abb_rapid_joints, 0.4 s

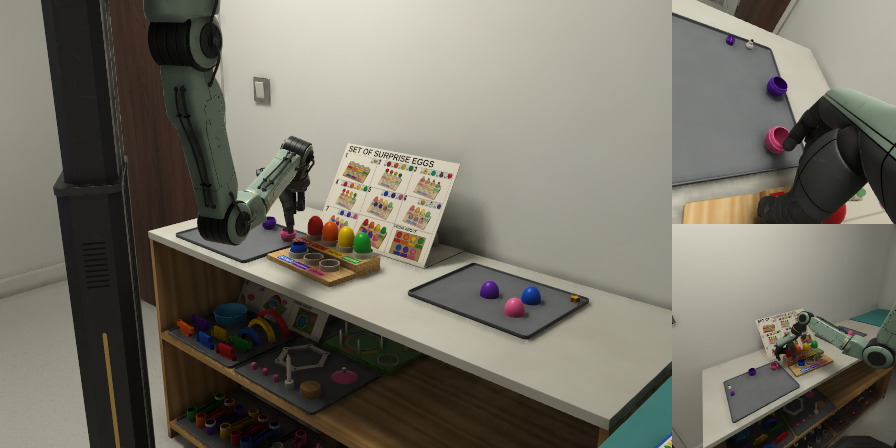R joints -50 8 105 20 -81 -32, 343 446 847, 0 -1 -100, 10 99 -1, 41, tips 19 14 148, 19 97 150, 8 53 89, -13 48 80. Torso joints 668. Camera 45 -1455 1468, 21 93 -31, 97 -23 -1
MoveAbsJ [-50.2,7.5,104.6,19.6,-81.1,-31.6], vmax, fine, tool0;
g_MoveTo 41.5;
Set_thumb [19.4,14.4,148.3];
Set_index [19.4,97.5,149.8];
Set_middle [7.8,52.5,88.9];
Set_ring [-13.2,48.1,79.6];
Set_torso [668.0];

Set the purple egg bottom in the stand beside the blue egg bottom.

MoveAbsJ [-59.0,17.2,90.4,15.3,-73.8,-25.0], vmax, fine, tool0;
g_MoveTo 41.7;
Set_thumb [19.3,15.0,148.3];
Set_index [19.4,97.1,149.8];
Set_middle [7.8,52.8,89.3];
Set_ring [-13.3,48.6,79.4];
